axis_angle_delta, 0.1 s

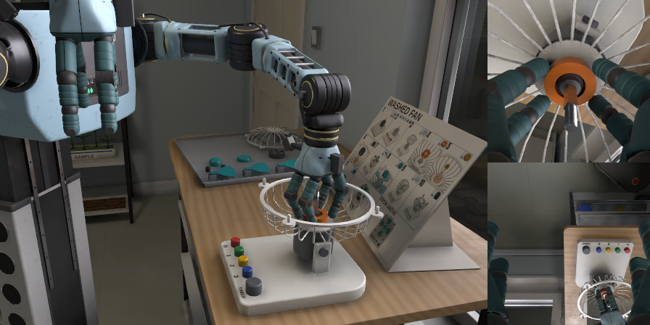R 342 -292 370, 0 0 -100, -57 82 0, 112, tips 19 -66 131, 19 66 131, -19 66 131, -19 -66 131. L 560 18 130, 0 0 -100, 54 84 0, 34, tips 19 27 131, 19 -24 131, -19 -25 130, -19 27 131. Base. Camera 673 -687 483, -32 88 -34, 94 34 1

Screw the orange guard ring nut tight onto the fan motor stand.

right position: 0.0 0.0 0.0; rotation: -1.00 -0.02 0.02 0.1; index: 0.0 0.0 0.0
left position: 0.0 0.0 0.0; rotation: -0.05 0.16 0.99 1.6; gripper: 3.9; thumb: 0.0 0.1 0.0; index: 0.0 -0.3 0.0; middle: 0.0 -0.3 0.1; ring: 0.0 0.0 0.0
